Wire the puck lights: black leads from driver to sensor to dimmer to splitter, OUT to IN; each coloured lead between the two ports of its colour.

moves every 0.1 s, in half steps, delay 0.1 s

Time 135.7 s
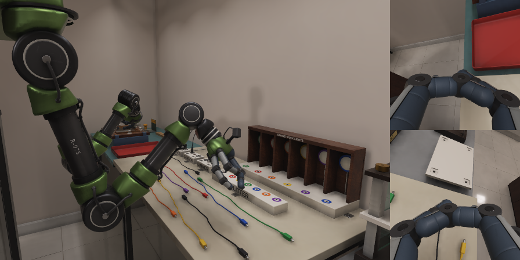C511 R529564407532557424430461441000t500489645i512478597m488525646e439580407 L406560584440558555580539546000t500511645i512521598m488475646e379581505

hold
R497522497
R495548497
R493584496
R493608496
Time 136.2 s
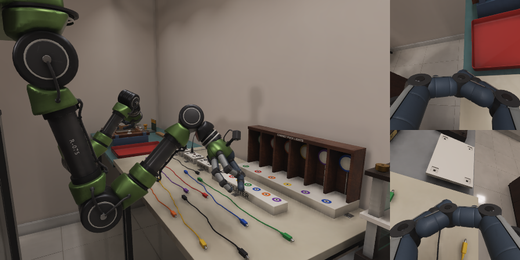C511 R528567407532557424430461441000t500489645i512478597m488525646e437581406 L406560584440558555580539546000t500511645i512521598m488475646e379581505

R490614494
R493606496
R493584496
R495562497
R495536497
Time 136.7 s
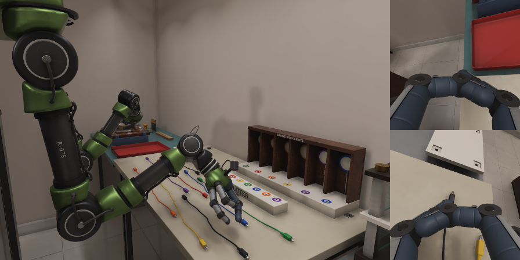C511 R527589406532557424430461441000t500489645i512478597m488525646e426583400 L406560584440558555580539546000t500511645i512521598m488475646e379581505

R498518499
hold
hold
R498498499500500502500
hold
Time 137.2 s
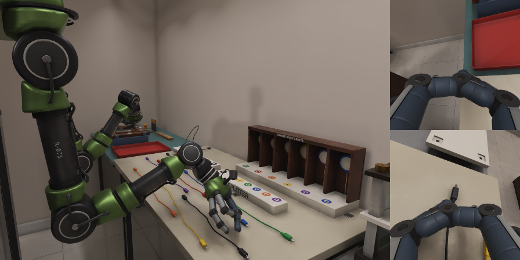C511 R527594406532557424430461441000t500489645i512478597m488525646e424583399 L406560584440558555580539546000t500511645i512521598m488475646e379581505

hold
hold
R502502493
R507506486
R513512476
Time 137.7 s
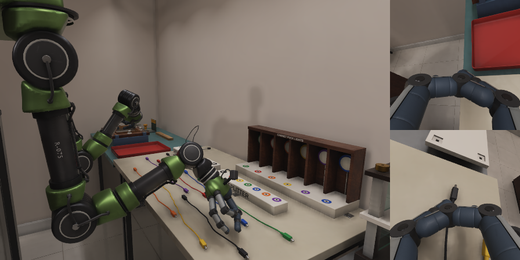C511 R527594406532557424430460441000t500489645i512478597m488525646e425583399 L406560584440558555580539546000t500511645i512521598m488475646e379581505

R515518470
R516522465
R517526467
R514528472
R509528479
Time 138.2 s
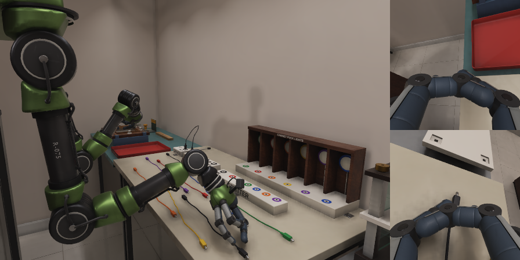C511 R531599400532557424430460441000t500489645i512478597m488525646e424583399 L406560584440558555580539546000t500511645i512521598m488475646e379581505

R505524486
R501518494
R500512498
hold
hold
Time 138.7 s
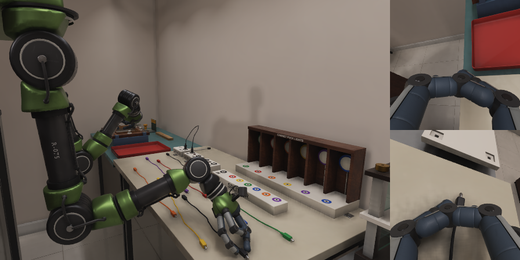C511 R532603398532557424430460441000t500490645i512478597m488525646e423583398 L406560584440558555580539546000t500511645i512521598m488475646e379581505

Rt500499501
Rt500498502
Rt500497502
Rt500498501m500485499
Rm500477491
Rt500499500m500477491
Rt500509496m500478489
Rt500519489m500479488
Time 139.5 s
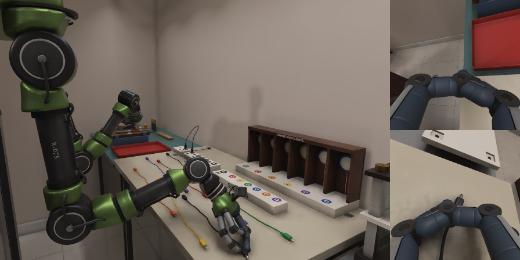C511 R532603398532557424430461441000t500490645i512478597m488511643e423583398 L406560584440558555580539546000t500511645i512521598m488475646e379581505

hold
Rt500518490m500479488
Rt500516492
hold
hold
R496474499 L476498504500496500500
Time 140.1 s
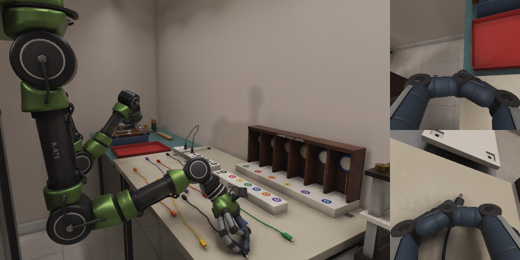C511 R532603398532557424430460441000t500492644i512478597m488512643e423583398 L406560584440558555580539546000t500511645i512521598m488475646e379581505

R493444506501500498500 L451500510500492500500
R483406525507502494500 L418500520500480500500
R467388551513506493500 L395500526500468500500
R448398583517508492500 L382498531500458500500
R431424607520508491500 L380498531500454500500
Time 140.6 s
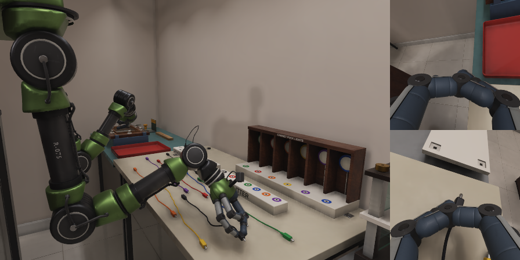C511 R530591401532559426429464440000t500492644i512478597m488512643e425583399 L395560587435558549575539553000t500511645i512521598m488475646e377581505

R421452622522510488500 L388498529500458502500
R416472630526510488500 L401498524500466502500
R413484632528510489500 L420500517500478502500
R413490634532510488500 L439498511502488500500
R413492634535510490500 L463498507502494500500
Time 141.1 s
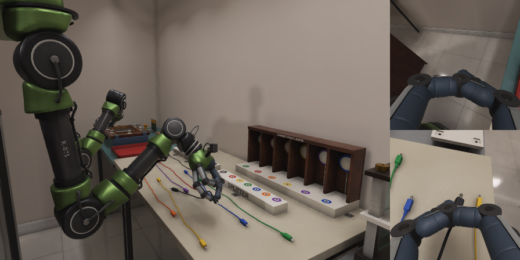C511 R514580427533568435423480440000t500492644i512478597m488512643e426583403 L372560592424558529557540572000t500511645i512521598m488475646e375581510

R415492634535510490500 L482498502
R415490634537510491500
R415490632539508492500
R415492632539508492500
R414492630540508494500
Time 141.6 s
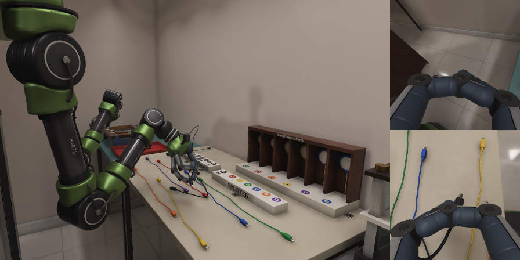C511 R496578456535580451418501443000t500492644i512478597m488512643e427582410 L368560594423557527555539574000t500511645i512521598m488475646e374581510

R414492630542508496500
R414490630543506498500
R416490630543506498500
R416490628543504500500
R416492628544504502500
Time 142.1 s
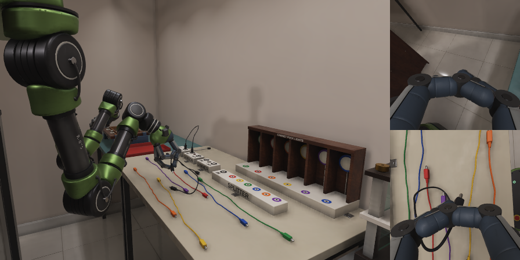C511 R478577485536590475415520451000t500492644i512478597m488512643e426580421 L368560594423557527555539574000t500511645i512521598m488475646e374581510

R418490627544502504500
R423490630545502506500
R434492633545502506500
R460494639543502508500
R489496643541500508500
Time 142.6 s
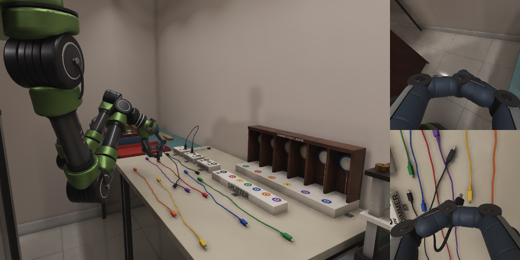C511 R461575513534594504414533461000t500492644i512478597m488512643e422576432 L368560594423557527555539574000t500511645i512521598m488475646e374581510

R530498639540500511500
R565502630540498511500
R593504619538498511500
R609506611538498511500 L499498496
R617506607536498512500
